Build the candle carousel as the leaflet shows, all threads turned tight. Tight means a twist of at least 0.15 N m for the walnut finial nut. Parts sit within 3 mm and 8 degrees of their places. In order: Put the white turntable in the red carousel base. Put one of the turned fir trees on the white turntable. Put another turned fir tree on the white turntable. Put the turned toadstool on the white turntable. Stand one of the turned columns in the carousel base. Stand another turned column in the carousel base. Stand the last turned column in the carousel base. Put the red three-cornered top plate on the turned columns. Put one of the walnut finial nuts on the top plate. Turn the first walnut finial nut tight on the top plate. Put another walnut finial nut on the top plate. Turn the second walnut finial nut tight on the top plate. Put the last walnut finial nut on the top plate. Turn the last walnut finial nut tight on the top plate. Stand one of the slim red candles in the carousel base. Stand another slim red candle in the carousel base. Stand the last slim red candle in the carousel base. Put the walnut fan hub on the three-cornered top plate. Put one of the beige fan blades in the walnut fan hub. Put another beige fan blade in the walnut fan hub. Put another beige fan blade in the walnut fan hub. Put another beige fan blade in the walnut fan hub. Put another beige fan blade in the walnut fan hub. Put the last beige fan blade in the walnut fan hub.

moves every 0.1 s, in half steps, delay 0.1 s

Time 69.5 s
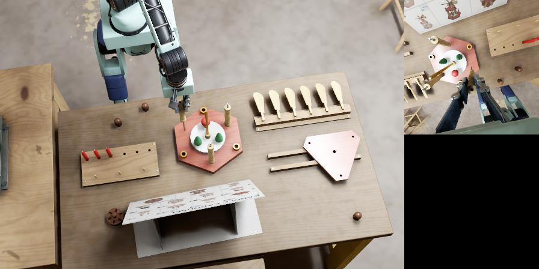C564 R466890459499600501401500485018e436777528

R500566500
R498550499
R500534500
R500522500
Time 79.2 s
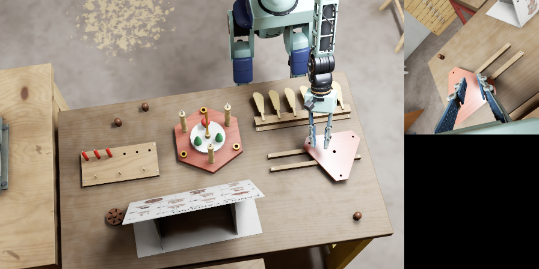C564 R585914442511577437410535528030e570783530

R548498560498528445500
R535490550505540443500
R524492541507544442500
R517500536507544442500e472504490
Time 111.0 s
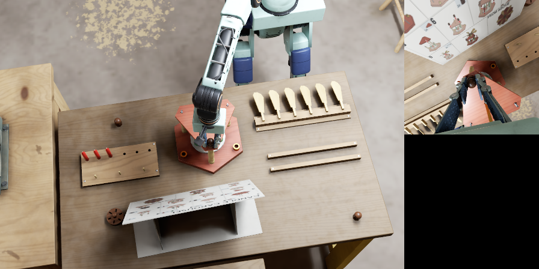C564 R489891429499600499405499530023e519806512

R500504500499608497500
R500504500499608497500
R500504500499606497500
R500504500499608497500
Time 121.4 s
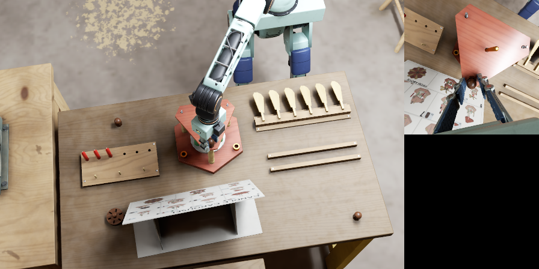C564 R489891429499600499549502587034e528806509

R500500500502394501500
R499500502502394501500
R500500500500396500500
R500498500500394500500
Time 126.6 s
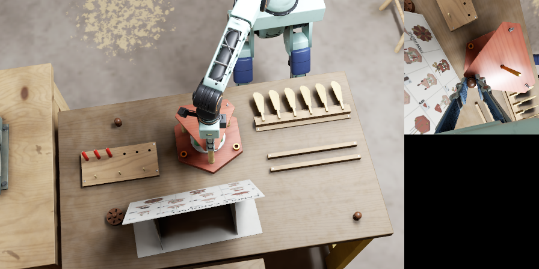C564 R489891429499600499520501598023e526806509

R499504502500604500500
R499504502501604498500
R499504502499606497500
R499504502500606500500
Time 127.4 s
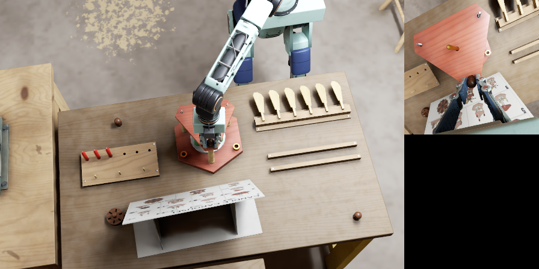C564 R489891429499600498599501488023e534807506

R499504502503508499500
hold
R499504502500500500511
hold
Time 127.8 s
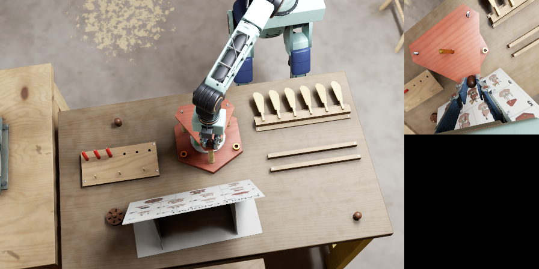C564 R489891429499600498599501484023e534807506

hold
hold
hold
R500502500500472500500
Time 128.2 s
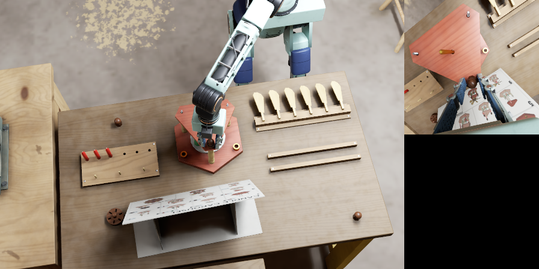C564 R489891429499600498599501484034e534807506

R500502500500430500500e482496507
R498502499502402501500
R498500499501396503500
R500500500499396502500
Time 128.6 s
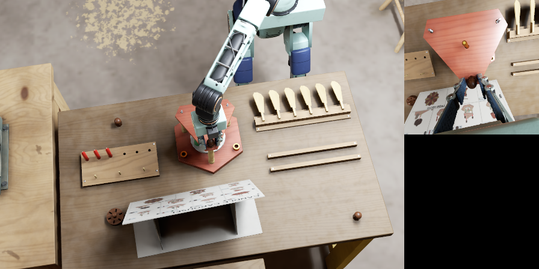C564 R489891429499600499589501546034e530806507

R500500500500396500500
R498500499500394500500
R500500500499396502500
R500500500499396502500
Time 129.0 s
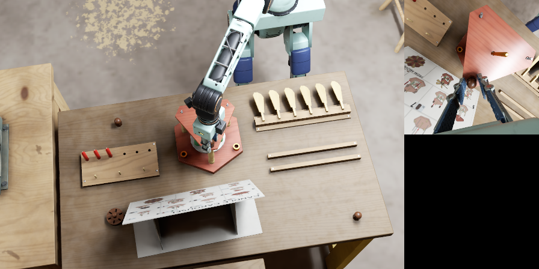C564 R489891429499600499530501595034e527806509

R500500500500396500500
R500500500500396500500
R500500500499396502500
R500500500501396503500
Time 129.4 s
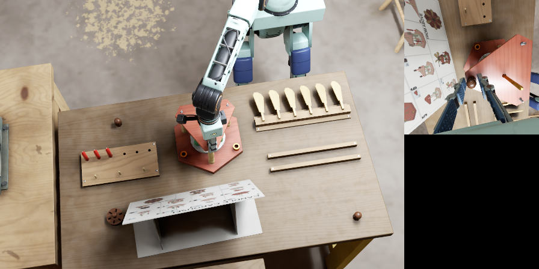C564 R489891429499600498455501589034e523805511

R500500500502394501500e477504508
R500500500502396501500
R500500500500396500500
R503500499500398500500
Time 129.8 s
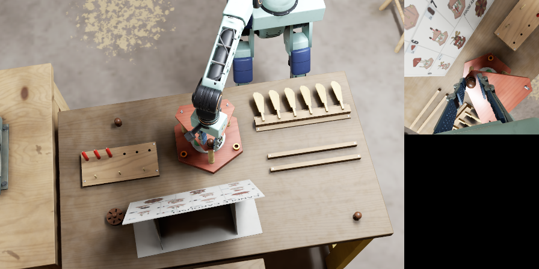C564 R489891430499600499405500530034e519806512

R500500500499396502500
R500498500499394502500
R500498500502396501500
R500500500502396501500
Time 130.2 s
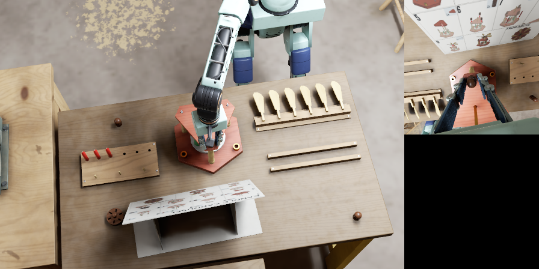C564 R489891430499600499411499454034e516807514

R501502498499396502500
R500500500499396502500e478508510
R500500500501396503500
R498500499502422501500
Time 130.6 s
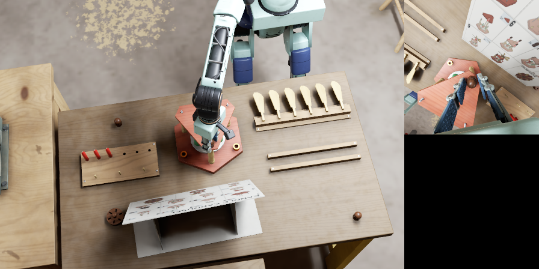C564 R489891430499600499469498405034e511808515

R500500500500464500500
hold
R500500500500500500466
hold
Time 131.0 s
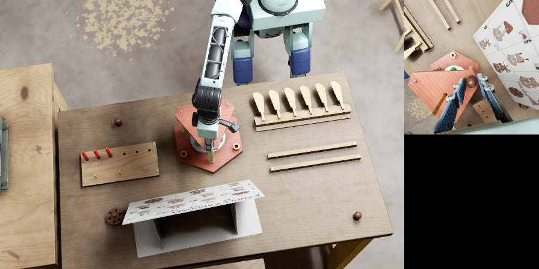C564 R489891430499600499485499401032e511809515

hold
hold
hold
hold
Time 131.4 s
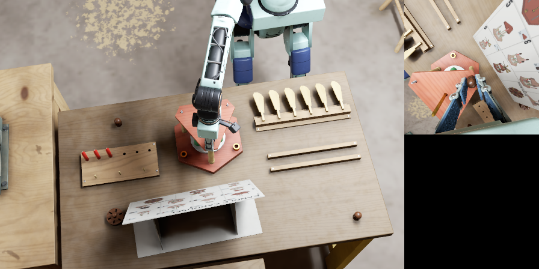C564 R489891429499600499485499401023e511809515

hold
R500500500498528499500
R500500500498570499500
R500500500498594499500
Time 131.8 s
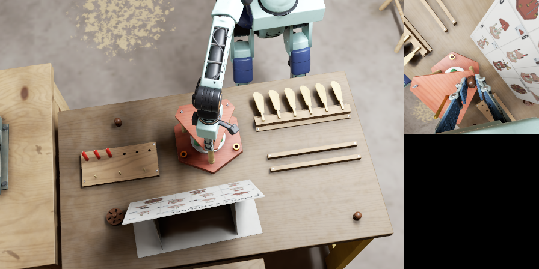C564 R489891429499600499462499407023e512808515

R500500500498602499500
R500500500498604499500
R500500500498604499500
R500500500498604499500
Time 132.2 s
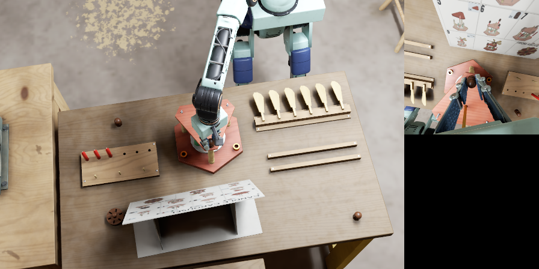C564 R489891429499600499408499460023e516807513

R500502500498602499500
R500502500498602499500
R500502500499604497500
R500502500499602497500e508498497
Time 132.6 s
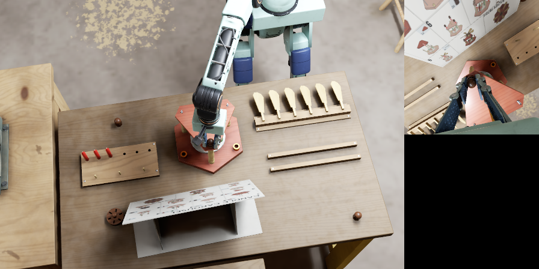C564 R489891429499600499404499527023e519806512

R500502500499602497500
R500502500499604497500
R500502500499602497500
R500502500499596497500
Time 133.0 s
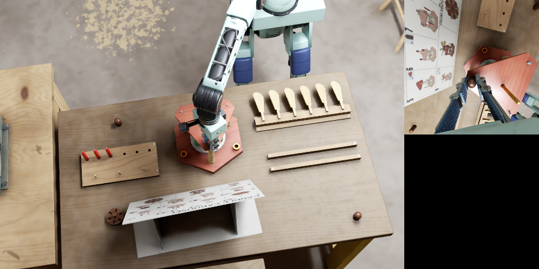C564 R489891429499600499457500591023e523806511

R500502500499588497500
R499502502498576499500
R499502502498562499500
R499502502498550499500
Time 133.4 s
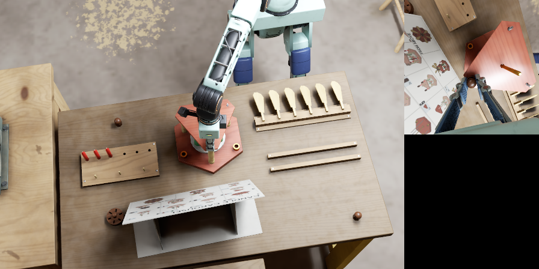C564 R489891429499600499513501599023e526806509

R499502502500540500500
R499502502500530500500
R499502502500520500500
R499502502500514500500
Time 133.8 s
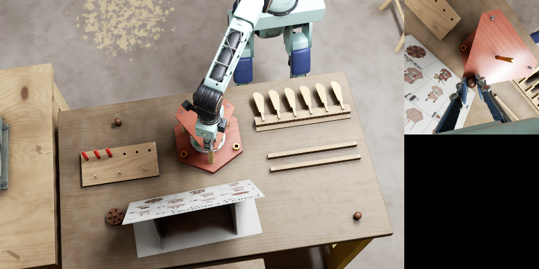C564 R489891429499600499534501594023e527806509

R499502502500512500500
R499502502500512500500
R499502502500512500500
R500500500500498500500
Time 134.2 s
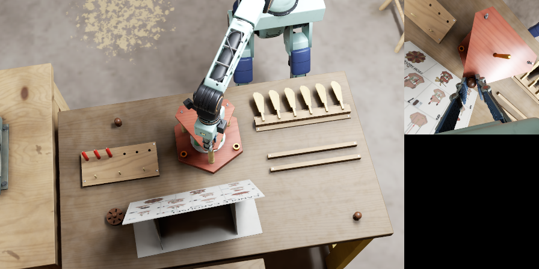C564 R489891429499600499542501591023e528806508

R500500500500494500500
hold
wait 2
R500500500500498500512
hold
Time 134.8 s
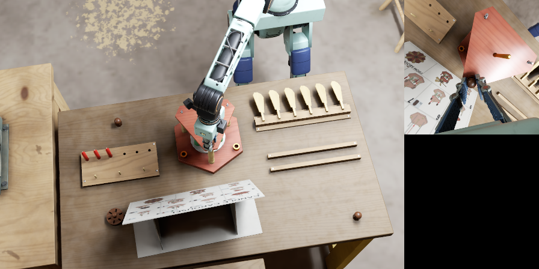C564 R489891429499600499541501591023e528806509

hold
hold
R500498500
R500480500500496500500
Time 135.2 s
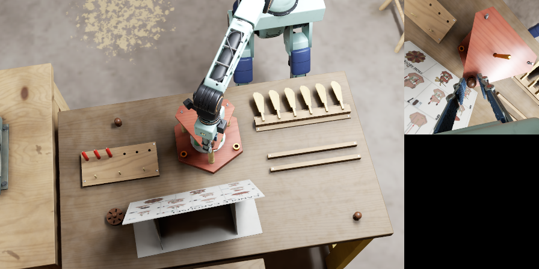C564 R489891429499600499540501592035e528806509

R503458499497490501500
R521438492493474501500
R546430483488456503507
R576458469487448505500
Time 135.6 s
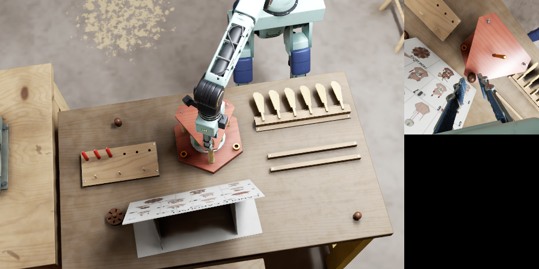C564 R492881428499600495527505596035e530800513

R597500461489450506500
R609528453489452506500
R614534453489454506500
R612536456488456508500
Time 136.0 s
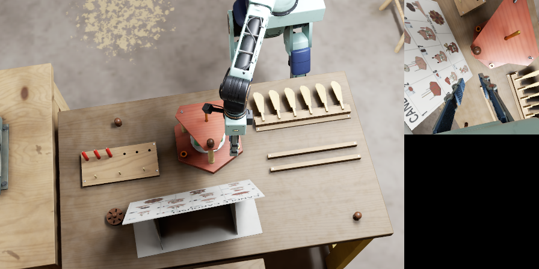C564 R513881419498599485489515598042e539796514

R611538454488458508500
R610536456490458509500
R612536456489458511500
R608536455488458512500
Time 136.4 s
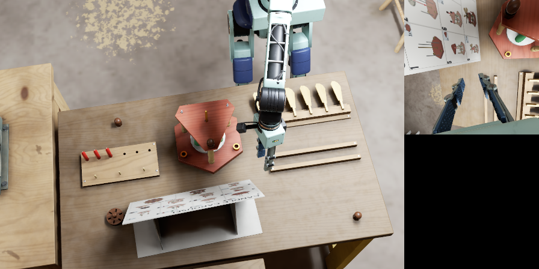C564 R538889410497597477457520588042e547798511

R611536454488458512500
R608538455488458512500
R608536455488458512500
R610536456489458515500
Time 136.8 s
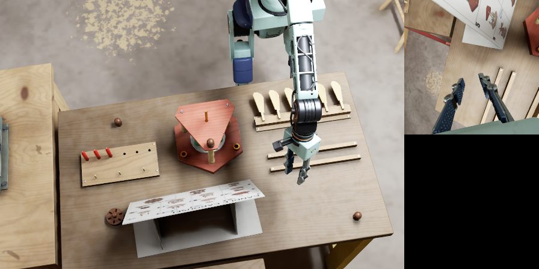C564 R561897401497595468430521568042e557804506

R611538454488460517500
R611538454488460517500
R610536456488460517500
R605536458488462517500
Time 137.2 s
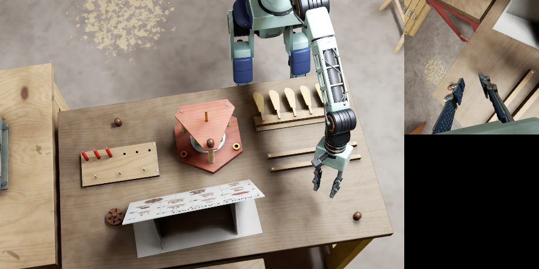C564 R586905391496592460411515542042e570815500

R602538459491466516500
R586540463491470516500
R565542471491472516500
R538538482491476511500
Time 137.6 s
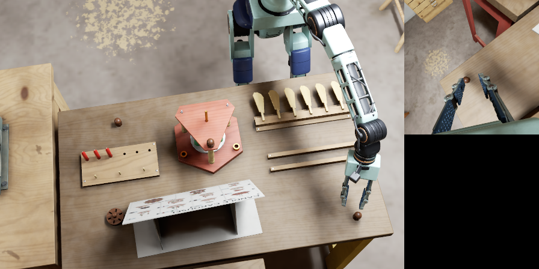C564 R606914383495588453402504518042e581831495

R517532490494484508500
R503520497496492505500
R500510500497496501500
hold
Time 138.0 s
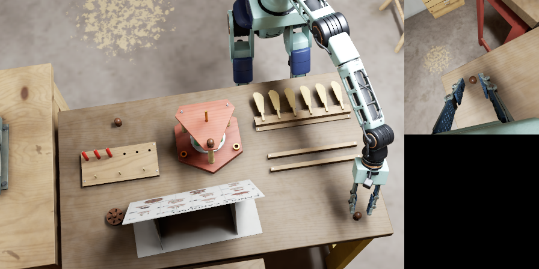C564 R611920381495587450400499508042e583834495

hold
R500500500
hold
hold
R499514497500504500500
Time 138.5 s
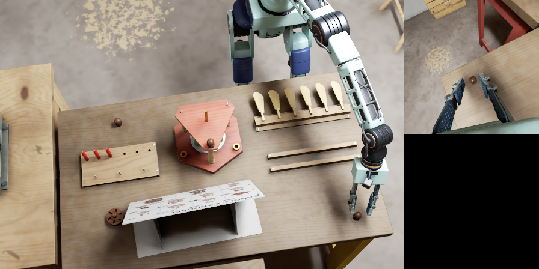C564 R610920381496586450400499507042e582833495

R498530495500506500500
R500538496
R499538497
R499528497500500500500
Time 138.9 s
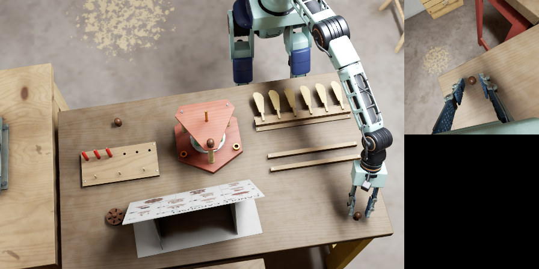C564 R610926381495586450400499510042e584839494

R500522500
R500510500
R500504500
hold
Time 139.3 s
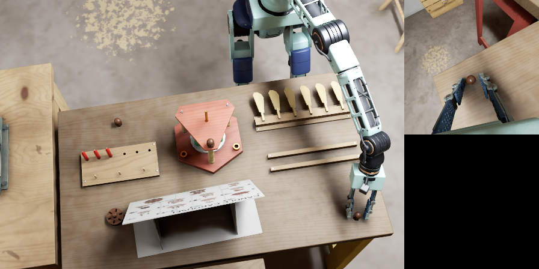C564 R610930381495586450400499510042e584841494

R500500500500500500460
R500500500500500500460
R500500500500500500460
R500500500500500500466
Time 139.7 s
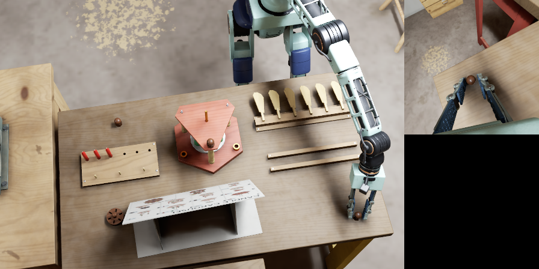C564 R610930381495586450400499510024e584841494

hold
hold
hold
hold
